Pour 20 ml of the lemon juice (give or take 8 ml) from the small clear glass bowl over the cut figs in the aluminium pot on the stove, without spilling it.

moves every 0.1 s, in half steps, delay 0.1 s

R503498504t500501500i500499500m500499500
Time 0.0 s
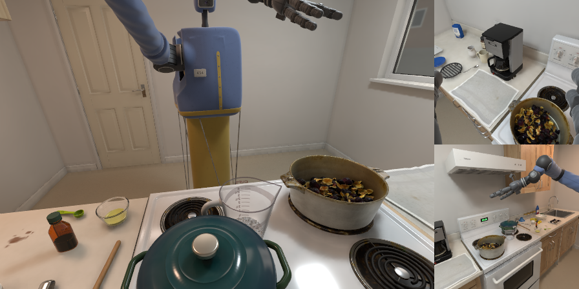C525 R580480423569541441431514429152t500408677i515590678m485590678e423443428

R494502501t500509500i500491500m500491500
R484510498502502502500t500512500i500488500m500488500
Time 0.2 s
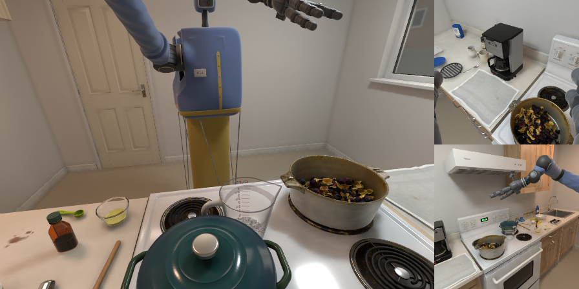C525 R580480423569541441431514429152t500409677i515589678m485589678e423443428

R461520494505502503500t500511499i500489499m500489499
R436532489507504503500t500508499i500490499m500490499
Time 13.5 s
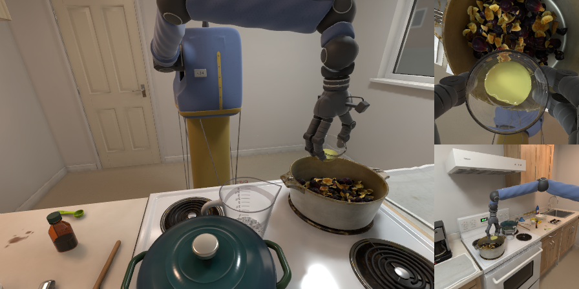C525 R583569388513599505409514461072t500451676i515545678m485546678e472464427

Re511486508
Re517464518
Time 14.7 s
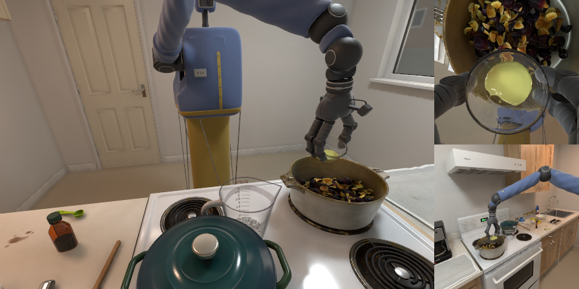C525 R585571388512599512409515462072t500451676i515545678m485546678e482444439

R510538497531500502500
R505534495531500502500
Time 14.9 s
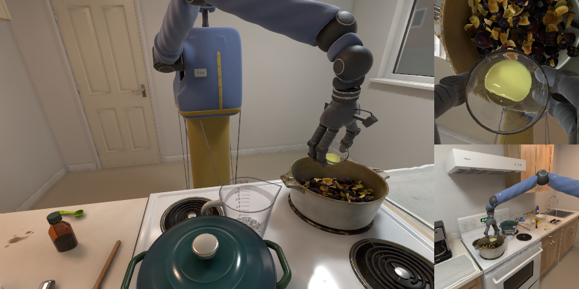C525 R586576388511597523409519463072t500451676i515545678m485546678e486451438

R501524496530500500500
R502516500526500500500
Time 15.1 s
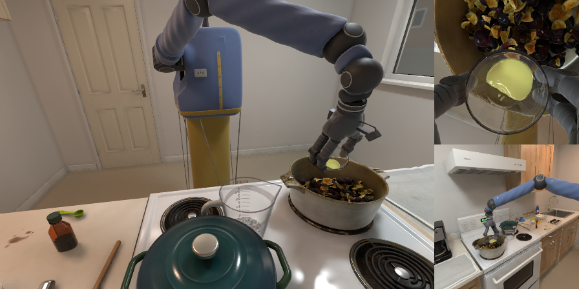C525 R587580387510593534409523466072t500451676i515545678m485546678e491459437

R500510500520500501500
R502504500516500500500
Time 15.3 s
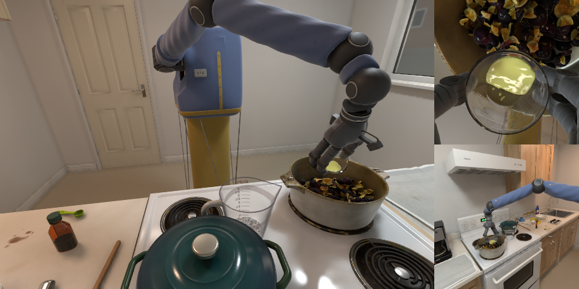C525 R587581387510590543409525468072t500451676i515545678m485546678e494466436

R500498498512500500500
R498498500512500502500
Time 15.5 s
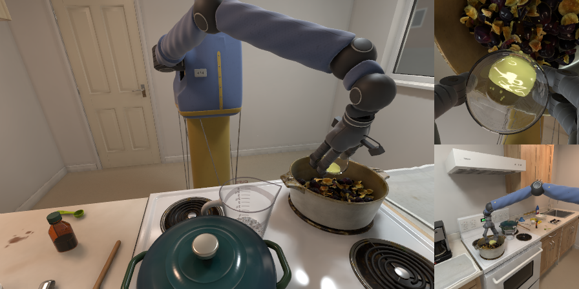C525 R587582387510587548409527470072t500451676i515545678m485546678e497471436

R500496500512500500500
R500494500512500500500
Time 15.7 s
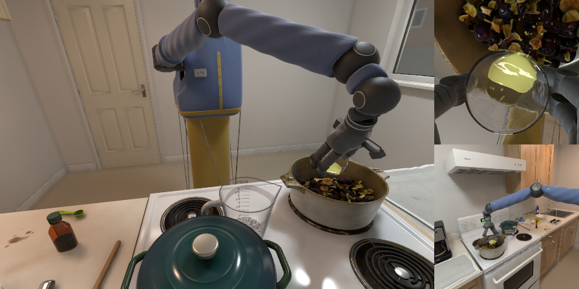C525 R587581387509585552408528471072t500451676i515545678m485546678e499474437

R498494498512500500500
R500494500510500501500e510540497
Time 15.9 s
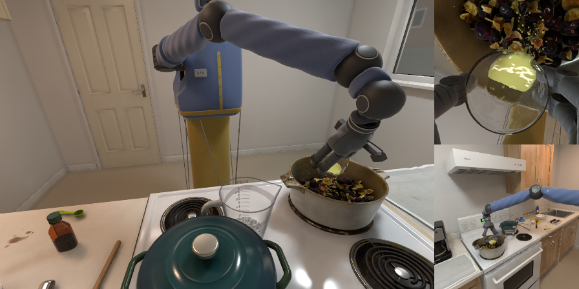C525 R587581386509582556408529472072t500451676i515545678m485546678e501478437

R500496500508500501500
R496496503506500501500e501528494
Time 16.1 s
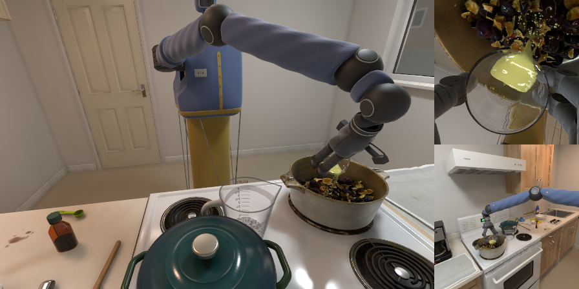C525 R587581386509580559408530473072t500451676i515545678m485546678e502480437

R498496502504500499500e495522493
hold
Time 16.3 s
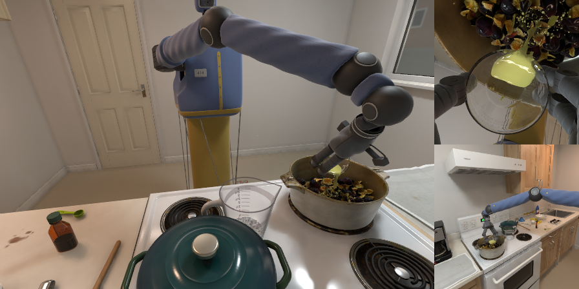C525 R587581386508579561408530474072t500451676i515545678m485546678e501482436

R499496504502502500500
hold
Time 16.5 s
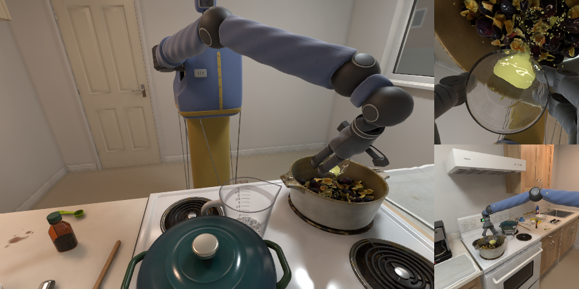C525 R587581386509578561408530474072t500451676i515545678m485546678e501482436

hold
hold
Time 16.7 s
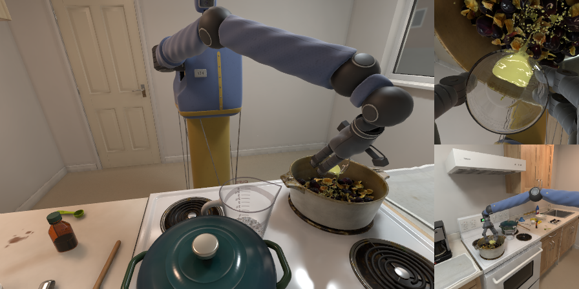C525 R587580386509578562408530475072t500451676i515545678m485546678e500482436

hold
hold
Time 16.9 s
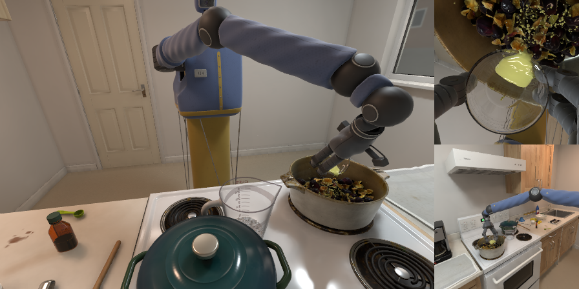C525 R587580386509578562408531475072t500451676i515545678m485546678e500482436

hold
hold
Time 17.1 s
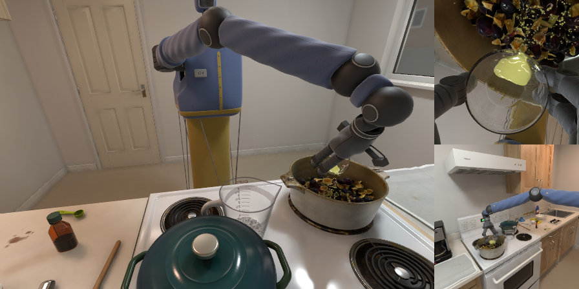C525 R587580386509578562408531475072t500451676i515545678m485546678e500482436

R498498502498500498500
R499498504494500499500
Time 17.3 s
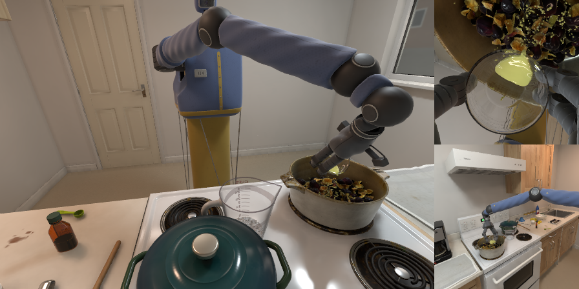C525 R587581386509578562408531475072t500451676i515545678m485546678e500482436

R499498506488500500500
R499500508482500499500
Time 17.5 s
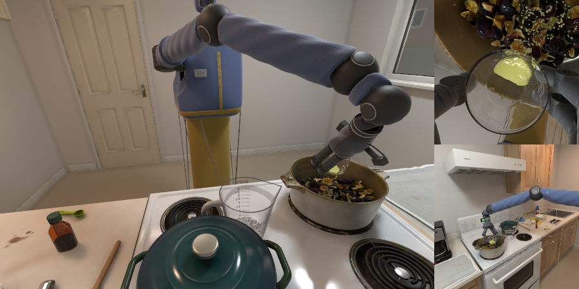C525 R587581386509580559408530474072t500451676i515545678m485546678e499480436

R498500510476500500500
R496490511469500498500
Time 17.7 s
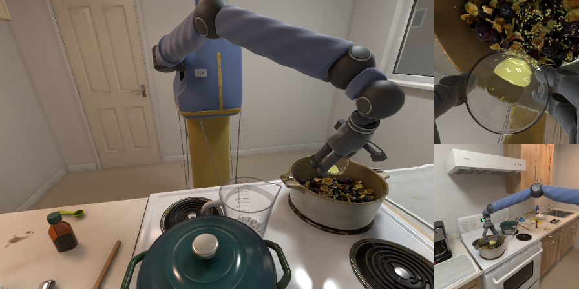C525 R587582387510584553409529471072t500451676i515545678m485546678e498475436

R498478512464500499500
R498468510462500500500e474424514
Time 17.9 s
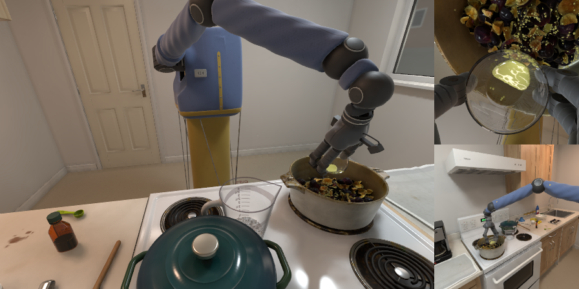C525 R587581387510590542409525468072t500451676i515545678m485546678e494466436

R498462512461500498500e469436509
R491454509463500497500e460444504
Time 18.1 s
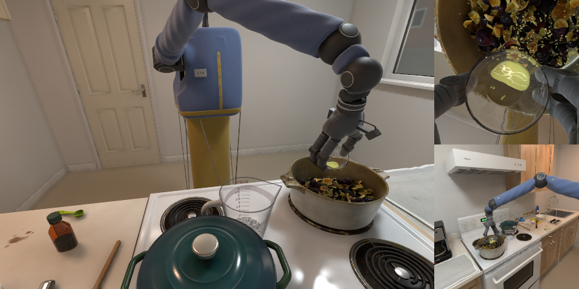C525 R587577388511595528409521464072t500451676i515545678m485546678e491456438

R485452506464500499500e456452501
R475460506464500499500e447460496
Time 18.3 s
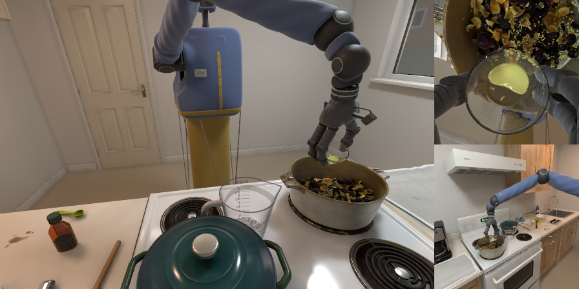C525 R586573388512598514409516462072t500451676i515545678m485546678e485448439

R466472505464500499500e449462497
R462478504464500499500
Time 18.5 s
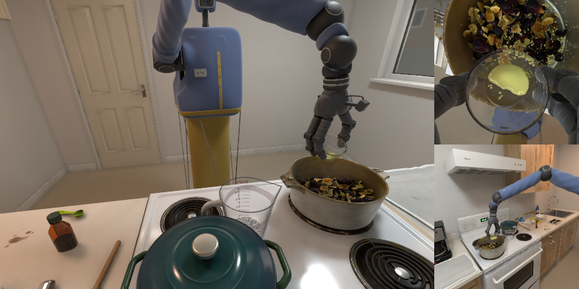C525 R583569388513599500409511460072t500451676i515545678m485546678e479443438

R464480503464500499500
R472488504465500499500
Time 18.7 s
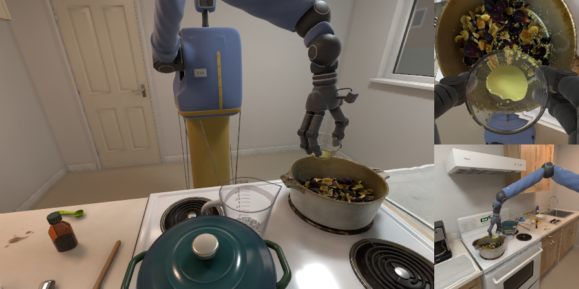C525 R578567388513598486409506459072t500451676i515545678m485546678e473437439

R482494503470500500500
R490498501478500499500
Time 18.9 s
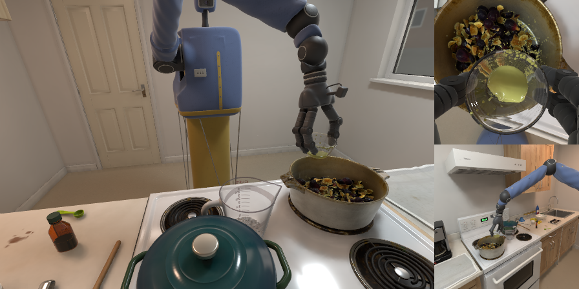C525 R575566388514595473409501458072t500451676i515545678m485546678e471432441

R496500503486500500500
R498498502492500501500
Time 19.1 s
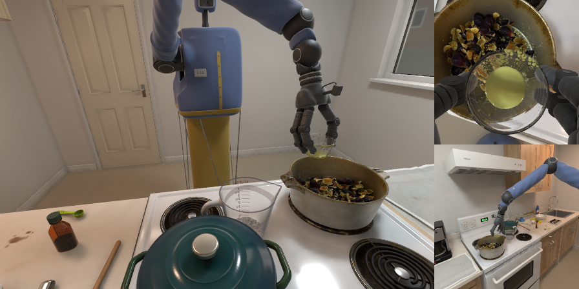C525 R574566388514593466409499458072t500451676i515545678m485546678e471430443

R500498502
hold
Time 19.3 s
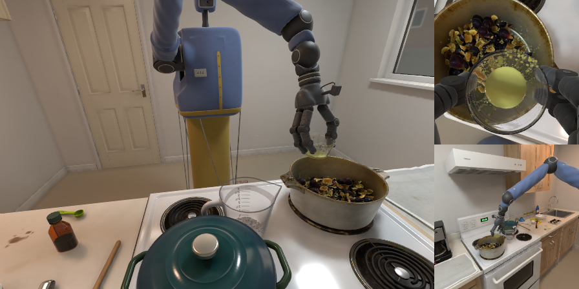C525 R574566387514592464409497458072t500451676i515545678m485546678e471429443

hold
hold
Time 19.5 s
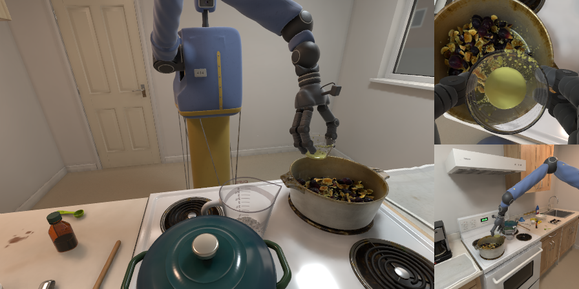C525 R574566387514592464409497458072t500451676i515545678m485546678e471429443

hold
R502496502
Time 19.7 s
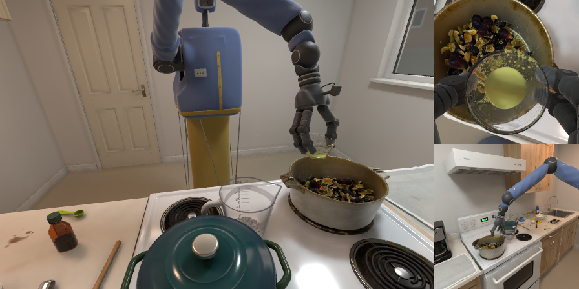C525 R574566387514592464409497458072t500451676i515545678m485546678e471429443

R505496503
hold
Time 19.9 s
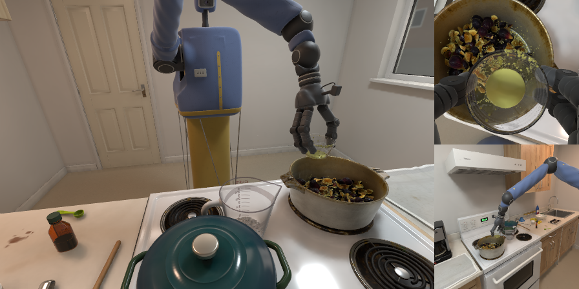C525 R574566387514592464409497458072t500451676i515545678m485546678e472429443

hold
hold
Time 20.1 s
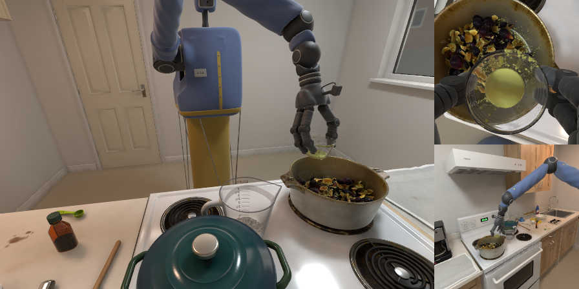C525 R575566387514592464409497458072t500451676i515545678m485546678e472429444

hold
hold
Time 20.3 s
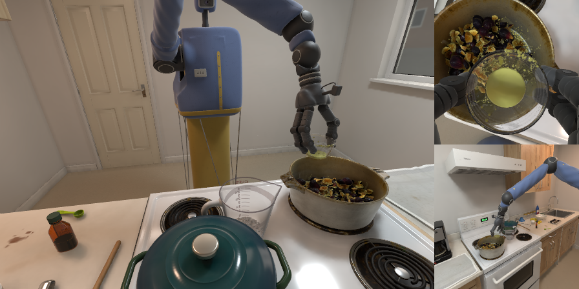C525 R575566387514592464409497458072t500451676i515545678m485546678e472429444

hold
R490494501
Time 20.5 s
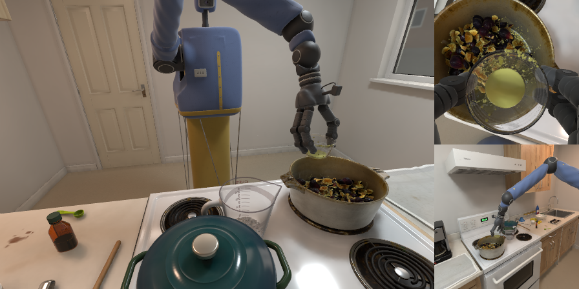C525 R575566387514592464409497458072t500451676i515545678m485546678e472429444

R474492500
R451490497
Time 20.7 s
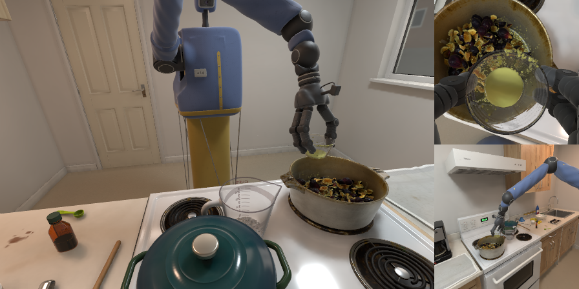C525 R573566387514592464409497458072t500451676i515545678m485546678e471429443

R430488494500502500500
R412486493500504500500
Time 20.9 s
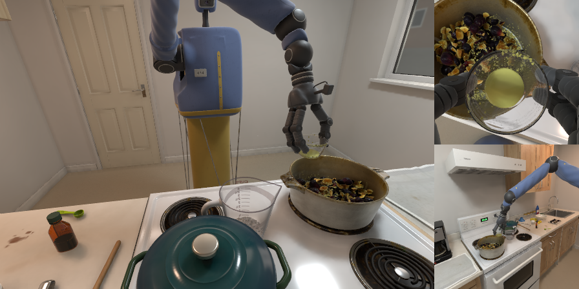C525 R567565386514592464409497458072t500451676i515545678m485546678e466427443

R400486493500506500500e420480494
R400486491502506500500e420482496
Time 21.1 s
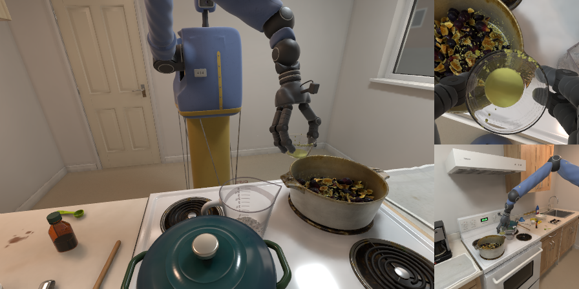C525 R556564385513592463408497460072t500451676i515545678m485546678e458425442

R400488491502508500500e419486498
R400492493502508500500e416496494
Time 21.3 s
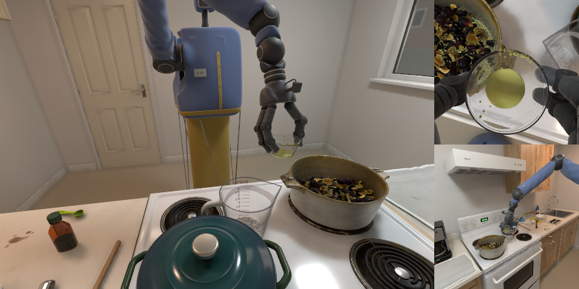C525 R545563384513592463407498462072t500451676i515545678m485546678e448422442

R402494492500510502500e402518478
R400494491500512502500e402524478
